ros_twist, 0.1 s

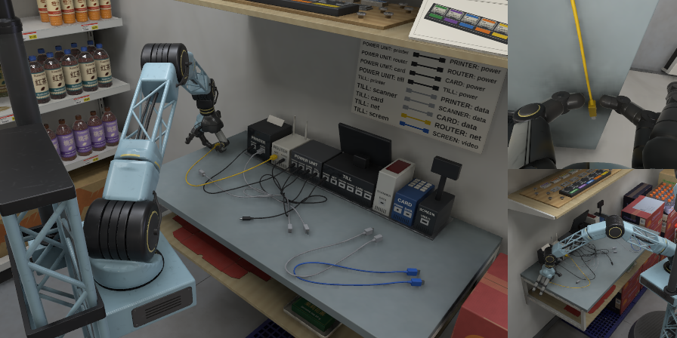R 632 683 4, 17 6 -98, -35 94 0, 23, tips 0 -24 158, 30 124 157, 0 22 160, -30 124 158. Base. Camera -126 -818 851, 47 73 -49, 85 -53 2

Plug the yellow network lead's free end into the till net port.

twist: {linear: {x: 0.000, y: 0.000, z: 0.000}, angular: {x: 0.00, y: 0.00, z: 0.00}}
gripper: {position: 0.014}
thumb: {thumb_x: 0.000, thumb_y: 0.010, thumb_z: 0.000}
index: {index_x: 0.000, index_y: 0.000, index_z: 0.000}
middle: {middle_x: 0.000, middle_y: 0.000, middle_z: 0.000}
ring: {ring_x: 0.000, ring_y: 0.000, ring_z: 0.000}
cmd_vel: {linear: {x: 0.000, y: 0.000}, angular: {z: 0.00}}
